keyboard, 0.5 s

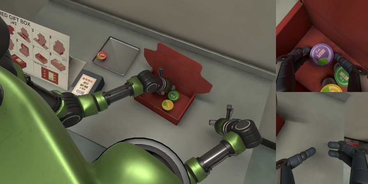R 360 1025 373, 35 82 45, 93 -29 -21, 28, tips 0 -23 129, 12 22 130, -12 22 130. L 89 1118 586, 0 94 34, 100 0 -1, 60, tips 0 39 145, 12 -38 147, -12 -38 147. Base. Camera 1147, -2 89 45, 100 2 0

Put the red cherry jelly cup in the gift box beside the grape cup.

R> x1 L> a13 r81 w7 k1 q1 l1
